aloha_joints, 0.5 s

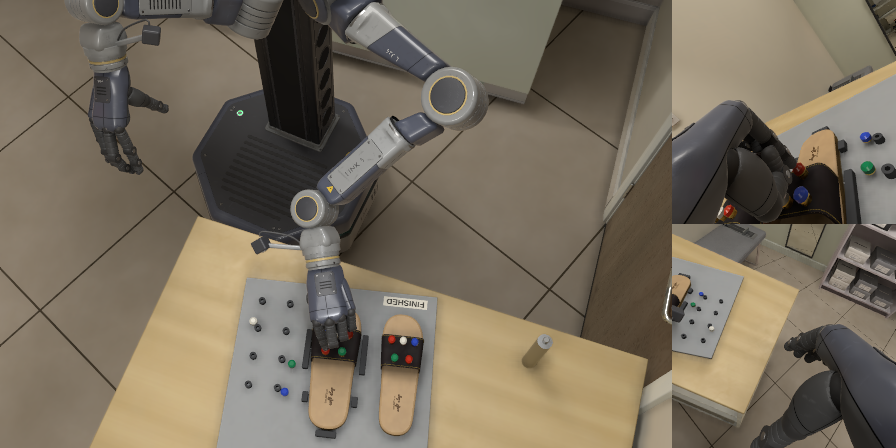R joints -76 82 57 106 -59 -102 -14, 436 38 288, -11 32 -94, 99 10 -8, 96, tips 15 -12 123, 21 106 124, 4 106 125, -13 107 122, -28 104 102. L joints 63 86 -123 94 1 -61 116, 583 430 86, 44 29 -85, -71 -48 -53, 0, tips 21 -44 81, 17 -47 124, 6 -44 74, -10 -40 66, -22 -38 60. Torso joints 498. Camera 896 626 1382, -37 -19 -91, -42 91 -2
[1.100, 1.503, -2.142, 1.636, 0.013, -1.058, 2.025, 0.00, 0.021, -0.044, 0.081, 0.017, -0.047, 0.124, 0.006, -0.044, 0.074, -0.010, -0.040, 0.066, -0.022, -0.038, 0.060, -1.325, 1.439, 0.993, 1.858, -1.034, -1.777, -0.250, 1.00, 0.015, -0.012, 0.123, 0.021, 0.106, 0.124, 0.004, 0.106, 0.125, -0.013, 0.107, 0.122, -0.028, 0.104, 0.102, 0.498]

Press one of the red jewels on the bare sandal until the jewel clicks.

[1.092, 1.423, -2.194, 1.580, -0.076, -1.054, 2.082, 0.00, 0.021, -0.044, 0.081, 0.017, -0.047, 0.124, 0.006, -0.044, 0.074, -0.010, -0.040, 0.067, -0.022, -0.038, 0.060, -1.323, 1.431, 1.003, 1.845, -1.025, -1.764, -0.241, 1.00, 0.015, -0.012, 0.123, 0.021, 0.106, 0.124, 0.004, 0.106, 0.125, -0.013, 0.107, 0.122, -0.028, 0.104, 0.102, 0.500]
